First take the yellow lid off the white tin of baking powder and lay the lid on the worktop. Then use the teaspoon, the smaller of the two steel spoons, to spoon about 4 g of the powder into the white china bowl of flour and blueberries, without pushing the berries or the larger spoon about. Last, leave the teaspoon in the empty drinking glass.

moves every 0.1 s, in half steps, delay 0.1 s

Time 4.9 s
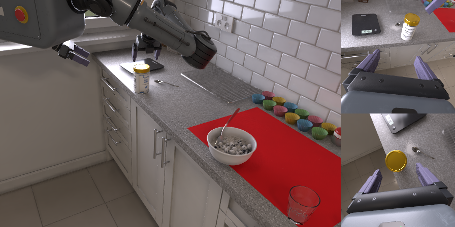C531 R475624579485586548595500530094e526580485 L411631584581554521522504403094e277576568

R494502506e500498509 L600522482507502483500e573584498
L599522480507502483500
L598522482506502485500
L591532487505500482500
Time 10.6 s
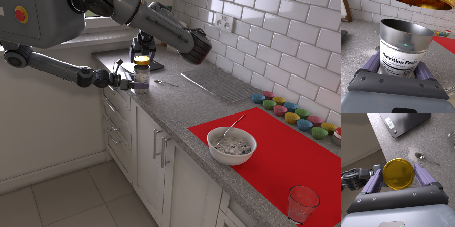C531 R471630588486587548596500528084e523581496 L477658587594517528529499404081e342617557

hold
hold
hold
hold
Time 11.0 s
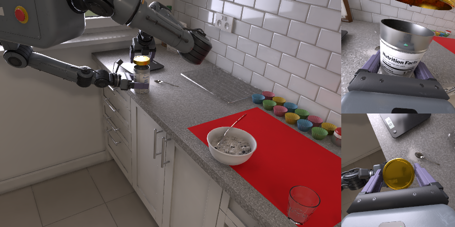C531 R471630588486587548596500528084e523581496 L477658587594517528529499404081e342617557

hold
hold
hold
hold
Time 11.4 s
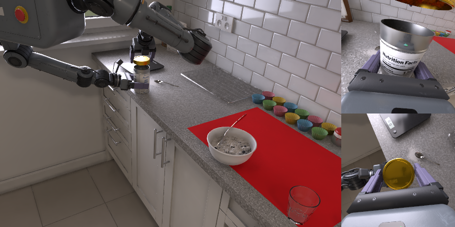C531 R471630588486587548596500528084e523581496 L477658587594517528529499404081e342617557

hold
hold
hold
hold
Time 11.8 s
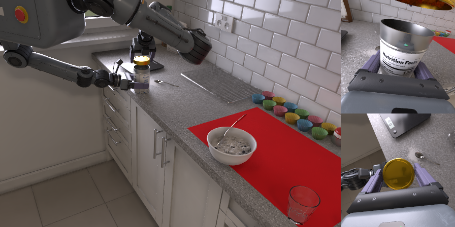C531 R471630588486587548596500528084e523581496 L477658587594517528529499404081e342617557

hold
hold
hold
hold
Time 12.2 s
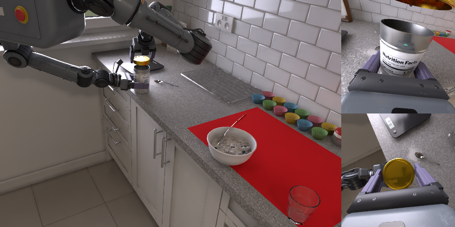C531 R471630588486587548596500528084e523581496 L477658587594517528529499404081e342617557

hold
hold
hold
hold
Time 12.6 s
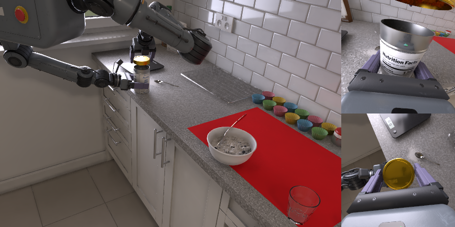C531 R471630588486587548596500528084e523581496 L477658587594517528529499404081e342617557

hold
hold
hold
hold
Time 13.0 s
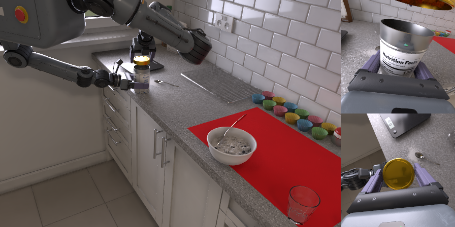C531 R471630588486587548596500528084e523581496 L477658587594517528529499404081e342617557

hold
hold
hold
hold
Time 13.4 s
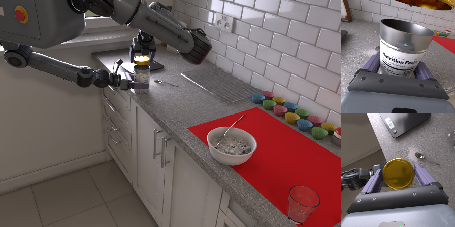C531 R471630588486587548596500528084e523581496 L477658587594517528529499404081e342617557

hold
hold
hold
hold
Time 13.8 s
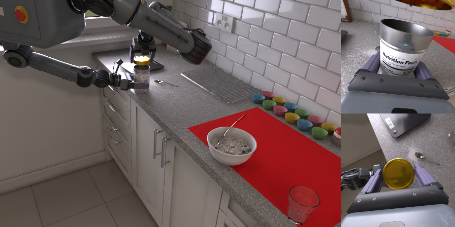C531 R471630588486587548596500528084e523581496 L477658587594517528529499404081e342617557

hold
hold
hold
hold
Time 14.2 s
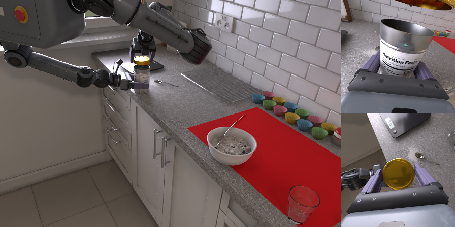C531 R471630588486587548596500528084e523581496 L477658587594517528529499404081e342617557

hold
hold
hold
hold
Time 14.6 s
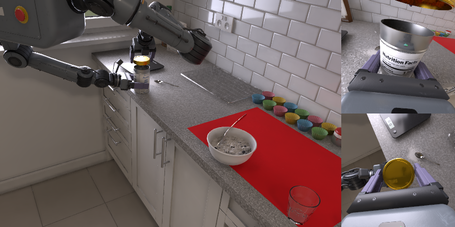C531 R471630588486587548596500528084e523581496 L477658587594517528529499404081e342617557

R518500491
R537502481
R559502470
R574504462
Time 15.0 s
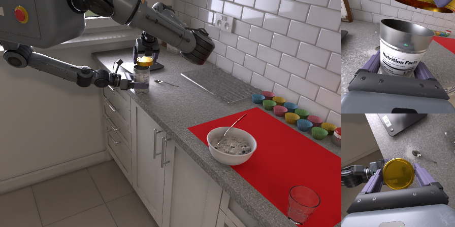C531 R476630585486587548596500528084e525580492 L477658588594517528529499404081e342617557

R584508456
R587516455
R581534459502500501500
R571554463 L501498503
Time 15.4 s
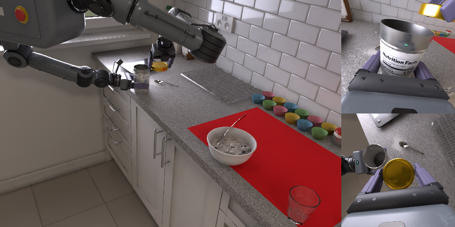C531 R495633576486587548596500528084e531572476 L477658588594517528529499404081e342617557

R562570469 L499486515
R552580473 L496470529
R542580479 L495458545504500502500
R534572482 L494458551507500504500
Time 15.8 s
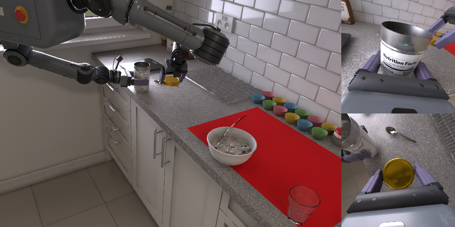C531 R508649569485586548596500529084e531570465 L476654592594517528529500404082e341616559

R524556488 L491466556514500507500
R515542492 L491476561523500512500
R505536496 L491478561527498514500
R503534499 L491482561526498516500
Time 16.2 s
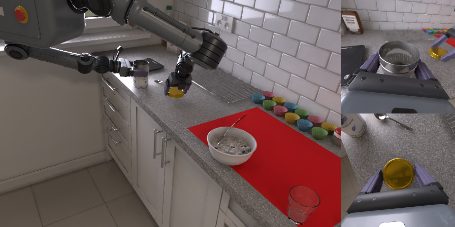C531 R513661567485586548596500529084e530573464 L475647604593520531528515405085e339612567

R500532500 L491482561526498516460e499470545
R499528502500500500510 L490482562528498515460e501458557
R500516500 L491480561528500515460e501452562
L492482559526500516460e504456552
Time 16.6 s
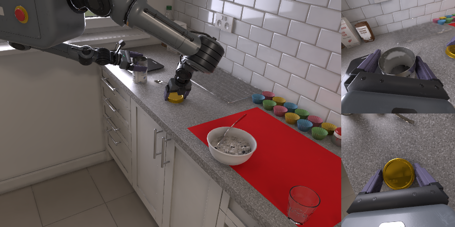C531 R513667567485586548596500529084e528576465 L472643617590524537526537411089e338605578

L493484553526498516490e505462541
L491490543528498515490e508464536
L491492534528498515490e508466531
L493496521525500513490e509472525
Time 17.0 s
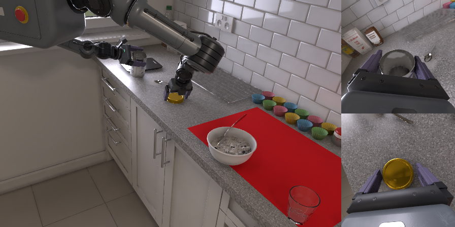C531 R513667567486586549596500529094e528576465 L471640628586527543522557421083e339596588

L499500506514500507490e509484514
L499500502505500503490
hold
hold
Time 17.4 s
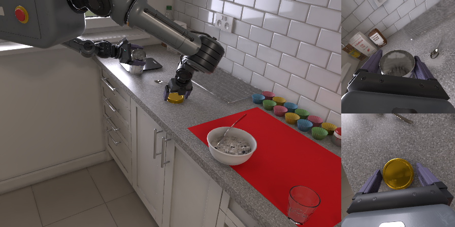C531 R513667567486586549596500529094e528576465 L470639630585527545519564426083e341592591

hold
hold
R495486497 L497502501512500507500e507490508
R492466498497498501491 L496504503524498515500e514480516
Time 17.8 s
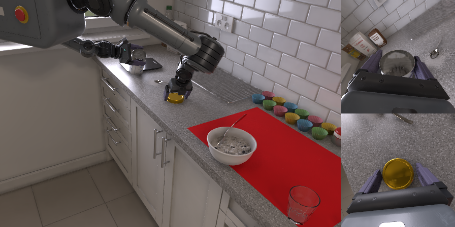C531 R513667567486586548596500529094e528576465 L470639630585527545518565426083e341592591

R499452511498492499500 L497506505527498517500e519476519
R498450526500484500471 L496506507527498514500e521476516
R495462540500474500500 L493506510527498517500e524474515
R493476548500466500460 L493510510527498517500e527476514
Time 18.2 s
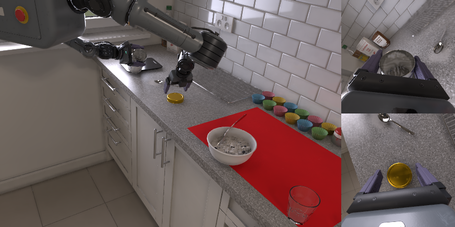C531 R512657570482587546593500537083e530573466 L471640629582527550512579439083e345587595

R493482553499464502470 L492508511522498514500e521482511
R494482554499464502468 L494506511518500509500e516486508
R495486552500462500500 L498502508511500506500
R496492550500462500496
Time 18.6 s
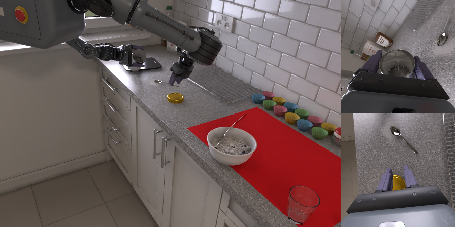C531 R511653581469587539579501561029e529576480 L470641630580526554505587450083e349583597

R495502552500464500500
R495510552500464500500
R494514551500464500500e474480604
R494514549500464500500e469466610
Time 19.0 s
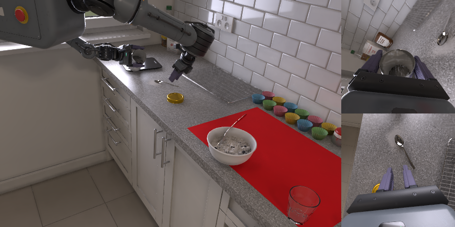C531 R510654592459587529558501581029e525576500 L470641630580527554505587451083e349583597

R499514545500468500497e461464608
R497514539500472500500e455460603
R498512530500478500500e455462585
R503504524501484498500e461470561
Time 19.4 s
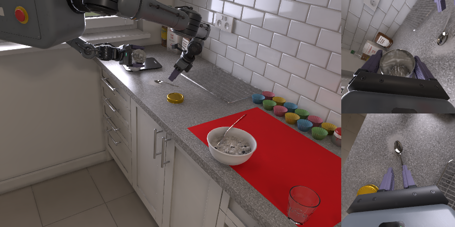C531 R509657601453586518537501593026e516568524 L470641630580526554505587451083e349583597

R505502512499492497500e476484533
hold
hold
R500502500500500500500
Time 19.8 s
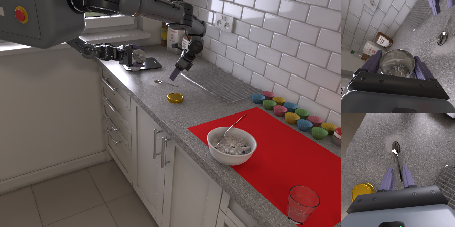C531 R510657604453587516532501595026e511563532 L470641630580527554505587451083e349583597

hold
hold
hold
hold
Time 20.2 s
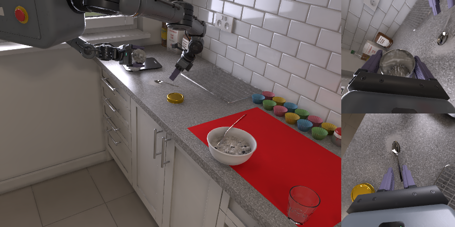C531 R510657603453587516532501595026e511564533 L470641630580527554505587451083e349583597

hold
hold
hold
hold
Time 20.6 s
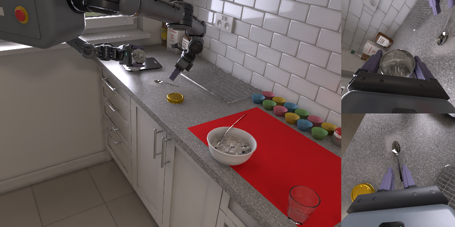C531 R510657603453587516532501595026e511564532 L470641630580527554505587451083e349583597

hold
hold
hold
hold
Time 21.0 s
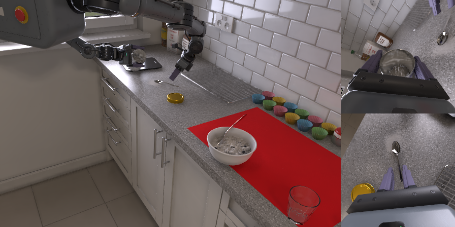C531 R510657603453587516532501595026e511564532 L470641630580527554505587451083e349583597

hold
hold
hold
hold
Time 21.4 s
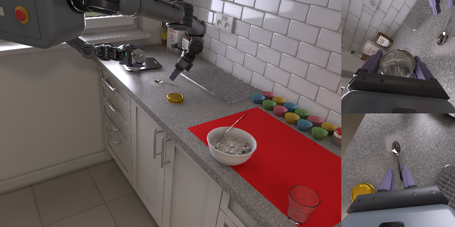C531 R510657603453587516532501595026e511564532 L470641630580527554505587451083e349583597

hold
hold
hold
hold
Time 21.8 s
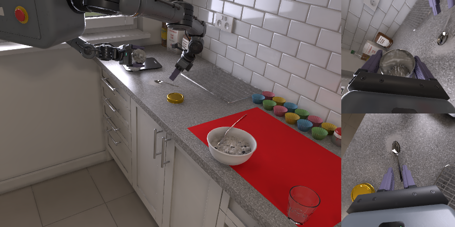C531 R510657603453587516532501595026e511564532 L470641630580527554505587451083e349583597

hold
hold
hold
hold
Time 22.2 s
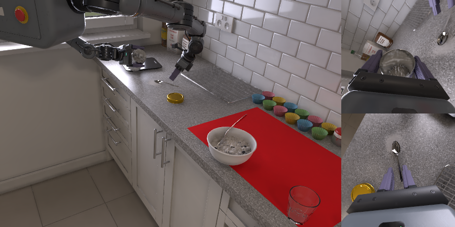C531 R510657603453587516532501595026e511564532 L470641630580527554505587451083e349583597

hold
hold
hold
hold
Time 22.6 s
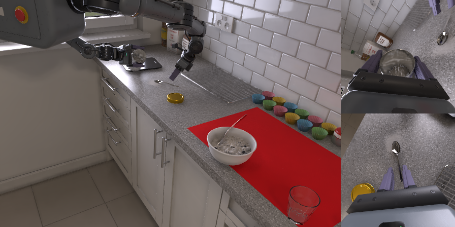C531 R510657603453587516532501595026e511564532 L470641630580527554505587451083e349583597

hold
hold
hold
hold
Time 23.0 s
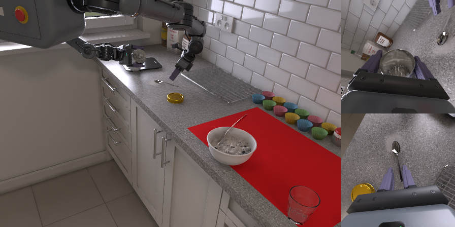C531 R510657603453587516532501595026e511564532 L470641630580527554505587451083e349583597

hold
hold
hold
hold
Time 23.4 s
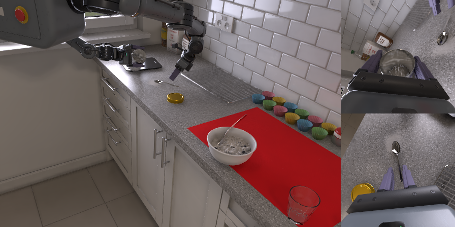C531 R510657603453587516532501595026e511564532 L470641630580527554505587451083e349583597

hold
hold
hold
hold
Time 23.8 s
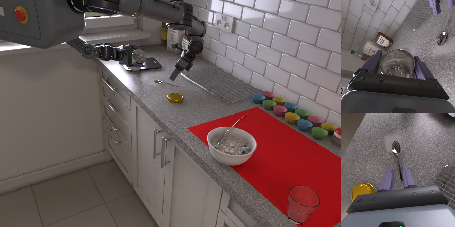C531 R510657603453587516532501595026e511564532 L470641630580527554505587451083e349583597

hold
hold
hold
hold
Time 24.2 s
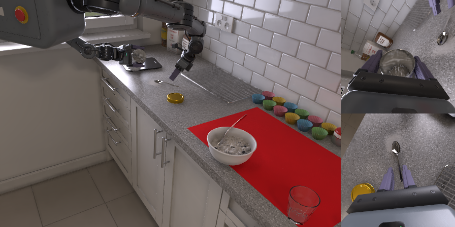C531 R510657603453587516532501595026e511564532 L470641630580527554505587451083e349583597

hold
hold
hold
hold
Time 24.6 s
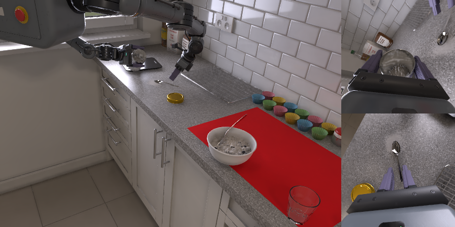C531 R510657603453587516532501595026e511564532 L470641630580527554505587451083e349583597

hold
L499494502
L501488498e505486507
L504484493e511480510
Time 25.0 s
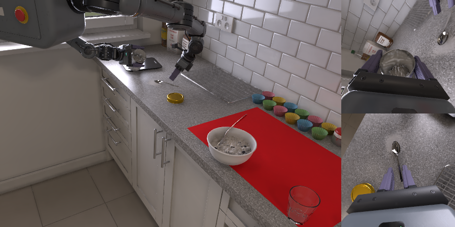C531 R509657604453587516532501595026e511564532 L470640630579527555504587451082e349583597

L506484489501500498500e509482509
R500500500 L504488488496500498500e505486507
L503492490492500498500e503486508
L501494494488500496500e503486508
